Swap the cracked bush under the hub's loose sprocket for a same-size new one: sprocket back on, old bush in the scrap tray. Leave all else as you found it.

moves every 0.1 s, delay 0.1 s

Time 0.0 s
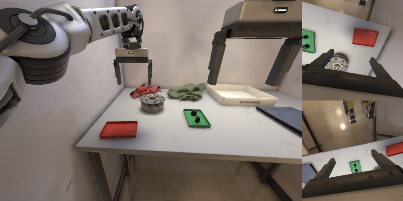C525 R547517307500600500400500505110e593480256 L483532359500600500400500504110e456500296

hold
B502500497
B506500489
B511500477
B517499466
R501500500 L501500500 B523499456
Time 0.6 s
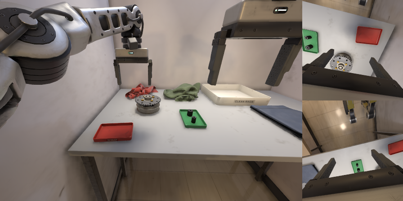C525 R547517307500600500400500505110e593480256 L483532359500600500400500504110e455500294

L502500501 B528499447
B532499438
L501501500 B535498432
R501500500 B537497428
B538497425
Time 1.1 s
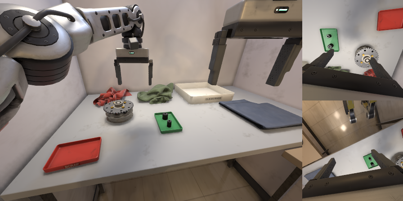C525 R547516307500600500400500505110e593480256 L483532359500600500400500504110e455500293

B539497423
B539497423
B538497425
B536498428
B534498434
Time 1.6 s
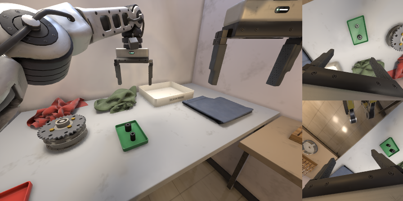C525 R547516307500600500400500505110e593480256 L483532359500600500400500504110e455500293

B531498441
B526498449
B521499458
R499500499 B516500469
L499500500 B510500480
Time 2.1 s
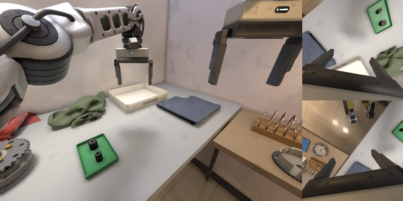C525 R547516307500600500400500505110e593480256 L483532359500600500400500504110e456500294

R499500500 L498500500 B504500491
B501500501
B500500511
B501500520
B502500528
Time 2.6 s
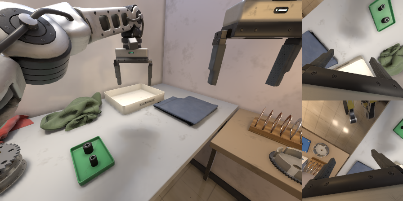C525 R547517307500600500400500505110e594480255 L483532359500600500400500504110e457500296

R499500501 L499500500 B503500536
B504500544
R499500500 L499499500 B504500551
R499500500 L499500500 B504501558
B504501564
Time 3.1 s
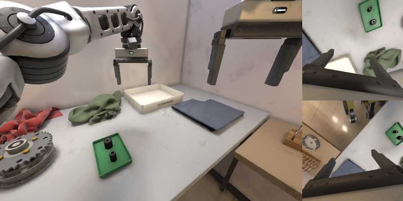C525 R546517307500600500400500505110e594480253 L482532359500600500400500504110e458499297

L499500500 B505500569
B505500573
B505500576
B505500578
B506500580
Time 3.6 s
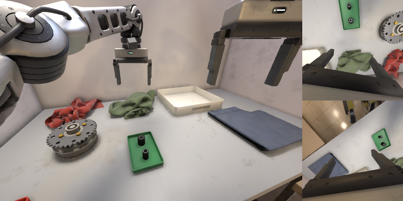C525 R546517307500600500400500505110e594480253 L482532359500600500400500504110e458499297

R500500500 L500500500 B506501581
L499500500 B506501580
B505501579
B505500576
B505500573
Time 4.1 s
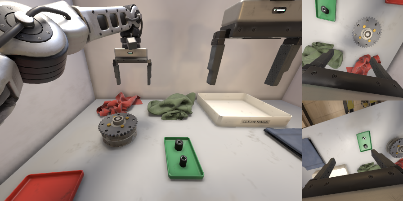C525 R546517307500600500400500505110e594480253 L482532359500600500400500504110e458499297

B505500569
B504500564
B504500558
L501500500 B504500551
L501500500 B503501544
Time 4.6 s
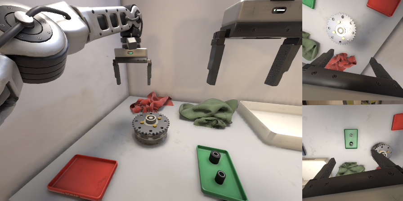C525 R546517307500600500400500505110e594480254 L482532359500600500400500504110e457499296

B502501537
B502500529
R501500500 L501500500 B501499520
B501500511
R501500499 L502500500
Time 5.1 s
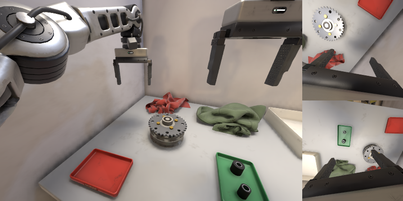C525 R546517307500600500400500505110e593480255 L482532359500600500400500504110e456499296

hold
hold
hold
L499500500
hold
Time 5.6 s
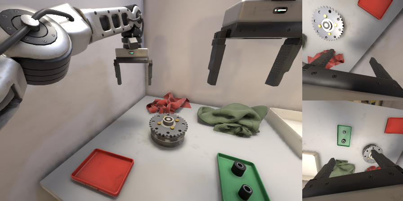C525 R547517307500600500400500505110e594480256 L483532359500600500400500504110e457500296

hold
R493509508500504500460 L500500500500500500460
R486519517500508500460e493506519 L500500500500500500460
R481526523500512500461e489507525 L500501501500500500460
R478529526500514500500e483504524 L500500500500500500472
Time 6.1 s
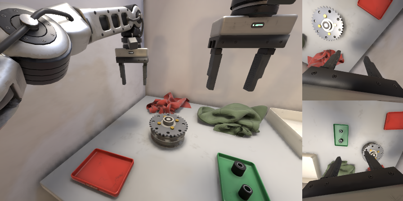C525 R542522312500600500401500513060e592480260 L483532359500600500400500504067e456500296

R474533530500516500500e476503526
R472537533500518500500e472505528
R472539534501519500500e469508529
R472537533501518500500e468512528
R473533531501511500500e469515527
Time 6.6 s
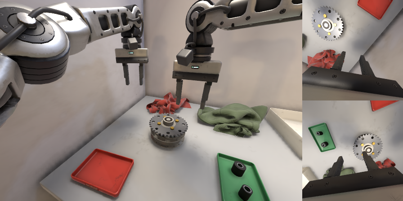C525 R528541329500600500410500544059e578484275 L483532359500600500400500504043e456499296

R476529528e473517524
R481524523e477516520
R485519519
R491510511
hold
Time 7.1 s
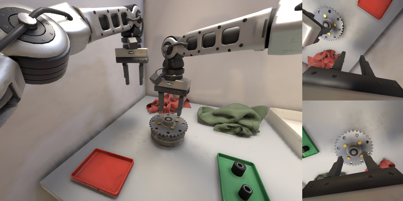C525 R517555342501600500413501550059e564492287 L483532359500600500400500504043e456499296

hold
hold
R501508500
R501516500500501501500
R501519500
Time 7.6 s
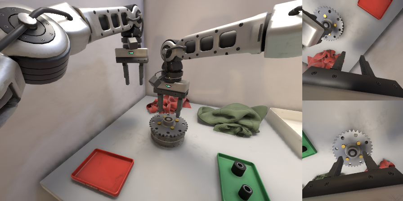C525 R517557342500600501413500550059e563493288 L483532359500600500400500504043e456500296

R500518500499501500500e505511507
R500516500e505511507
R500513500
R500506500 L500500500
R500502500
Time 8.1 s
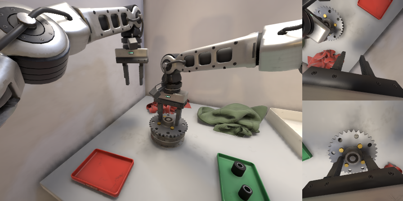C525 R517566342500600500414500551059e565498291 L483532359500600500400500504043e456499296

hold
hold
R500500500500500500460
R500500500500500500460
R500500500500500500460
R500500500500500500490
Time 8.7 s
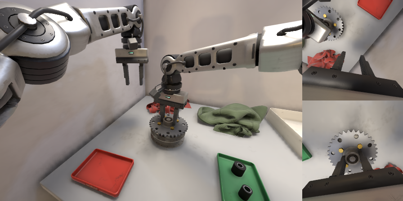C525 R517566342500600500414500551040e565498291 L483532359500600500400500504043e456500296

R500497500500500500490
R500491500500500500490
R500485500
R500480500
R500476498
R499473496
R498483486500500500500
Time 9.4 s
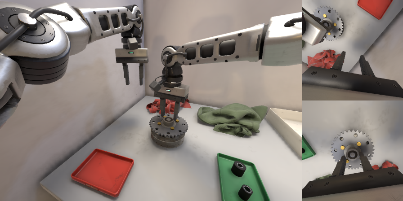C525 R517558342500600500414500551041e565496289 L483532359500600500400500504043e456500296

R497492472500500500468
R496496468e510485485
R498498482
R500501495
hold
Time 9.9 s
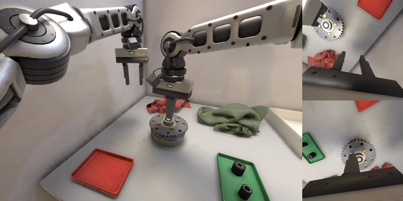C525 R516553331500600500414500551000e569489283 L483532359500600500400500504043e456500296

hold
R500500500500500500540
R500500500500500500540
R500500500500500500540
R500500500500500500519
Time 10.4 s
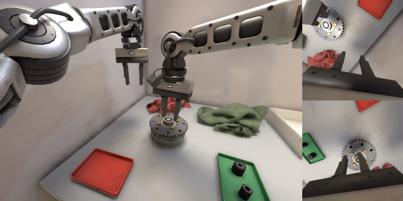C525 R516553331500600500414500551040e569489283 L483532359500600500400500504043e456500296

hold
R501501506
R502502516
R503506524
R503511526
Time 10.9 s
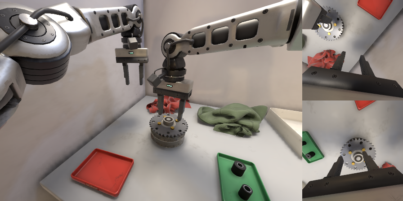C525 R516554336500600500414500551059e567492286 L483532359500600500400500504043e456500296

R503517519
R502522509
R500523502
R500519500
R500512500e498501501
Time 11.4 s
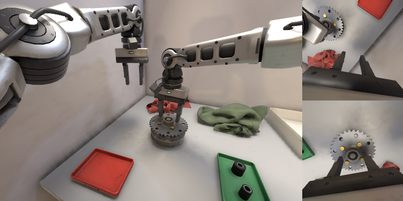C525 R517563342500600500414500551059e566498290 L483532359500600500400500504043e456500296

Re498498499
hold
hold
R500500500500500500460
R500500500500500500460
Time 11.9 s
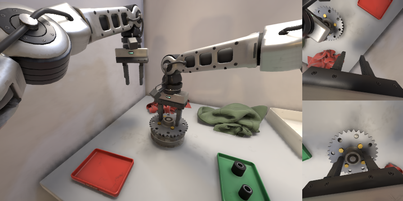C525 R517566342500600500414500551059e566498290 L483532359500600500400500504043e456500296

R500500500500500500460
R500500500500500500490
R500500500500500500490
R500496500500500500490
R500491500
R500484500
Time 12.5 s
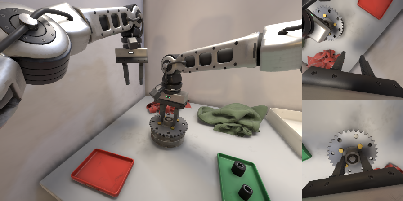C525 R517566342500600500414500551040e565498290 L483532359500600500400500504043e456500296

R500480500
R500475498
R499472494
R498476484
R496486471
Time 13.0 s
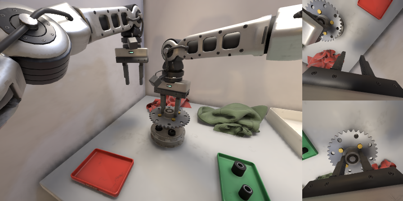C525 R517554339500600500414500551040e566493287 L483532359500600500400500504043e456500296

R495494459e512481482
R493498451e512480479
R493501447e512482479
R493502445e510484480
R493507449e507487483
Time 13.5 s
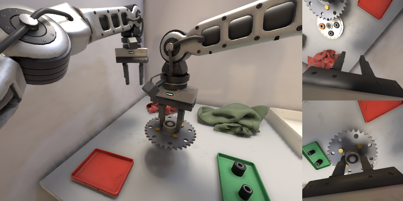C525 R513555313500600500414500551040e573483276 L483532359500600500400500504043e456500296

R494516456e502492489
R496524469e498497497
R498529483e494502505
R499528494e492505509
R499523498
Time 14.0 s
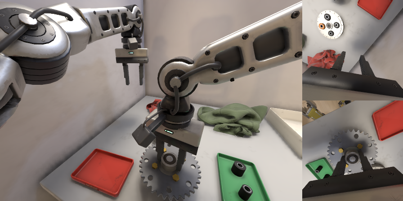C525 R511567298500600500414500551040e573482274 L483532359500600500400500504043e456500296

R500516500
R500510500
R500505500
hold
hold
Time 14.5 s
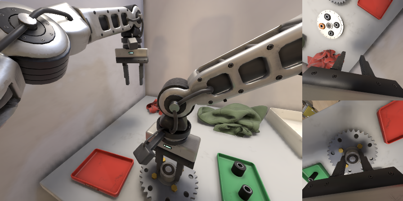C525 R511575298500600500414500551040e571484278 L483532359500600500400500504043e456500296

R500501500500500500513 L504503498500493500500
L508505497500486500500
L511507496500482500500
R501499500 L513509496500478500500
R501487499 L514510495500475500500e499501500
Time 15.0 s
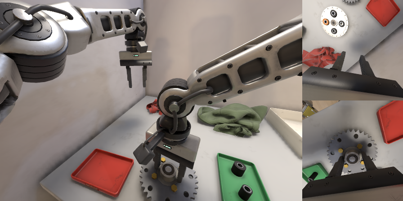C525 R511575298500600500414500551053e571484278 L487535358500600500403500477043e456498295

R501474500 L516511494500473500500e499503502
R503467504502499500500 L517511494500471500500
R506466510506498502500 L517511494500470500500
R508473516515496506500e521490476 L517511494500470500500
R510480521523494509500e527492472 L517511494500470499500
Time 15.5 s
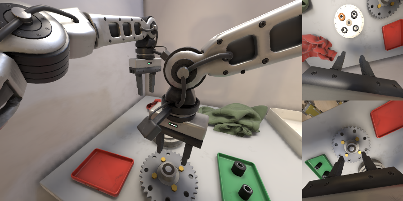C525 R514559302495599511413490548053e579480269 L496541355500600500428500430043e457499295

R512482524526493510500e538504479 L517511494500470499500e503503501
R514481526527493510500e545517487 L517511495500471500500
R514482527527493511500e543520487 L518512495500471500500
R512483525527492511500e541525488 L517512494500470500500e506504501
R509486523527492510500e535528491 L516511494500470500500e506506501
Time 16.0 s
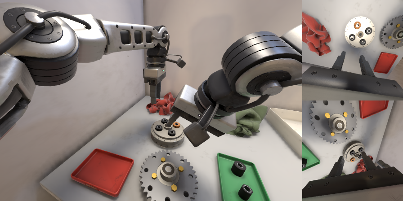C525 R520549316471578555414454521053e601488261 L506548351500600500477500403043e461501296

R506492522525494509500 L516511495500470500500e508505500
R502504525517496506500 L514509495500470500500e506505501
R499516528508498502500 L512508496500471500500e505505501
R496523525 L511508497500471500500e506503499
R495522517 L511508496500473500500e506504500
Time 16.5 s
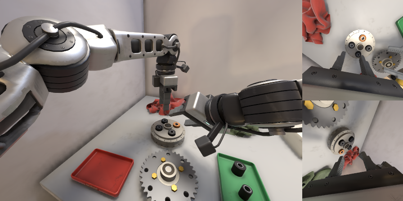C525 R521552328461559571418443502053e608497263 L513553349500600500527500404043e464503296

R496513508500500500500 L518512493500482500500e509509501
R499504503 L526518491500492500500
L527519491
L522516493
L512509496
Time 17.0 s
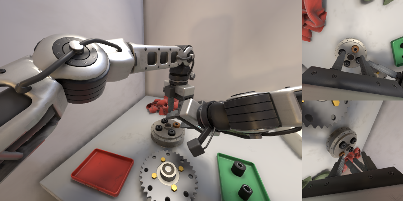C525 R520557331461559571418443502053e605500269 L525561345500600500548500412043e473509296

L504502498
L500500500
hold
R500502500500500500460 L500501500
R498508501500500500460 L499507500
R497515503500499501460 L499513500500499500500e494506505
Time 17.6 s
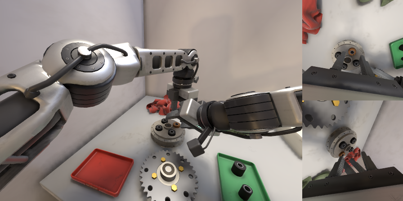C525 R520557331461559571418443502042e605500269 L526562344500600500548500412043e473509296

R497519504 L499516501
R498519503 L499516500
R498516501 L499513500
R499513501 L499511500
R500510500
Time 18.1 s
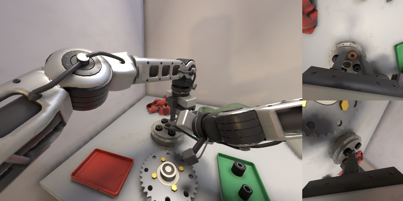C525 R519566333460559570418443501000e605507275 L526570344500600500549500413043e471512298

R501508500e502509503 L500502500
R501510500e503512504
R501512500e502512504
Re500508504
L500500501
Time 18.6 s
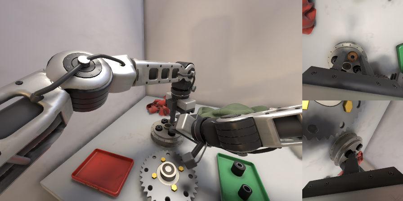C525 R519568333459556572419442499000e606512277 L526572345500600500549500413043e471513299

hold
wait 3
L500501502
hold
hold
hold
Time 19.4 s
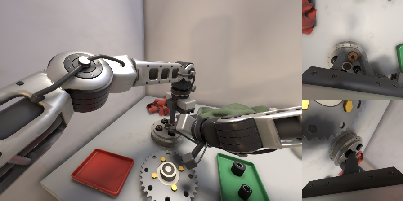C525 R519568333459556572419442499000e607512277 L526572345500600500549500413043e471513299

L500501501500500500460
L500501501500500500460
L500500502500500500473
hold
L500498501
L500494501
L500490501
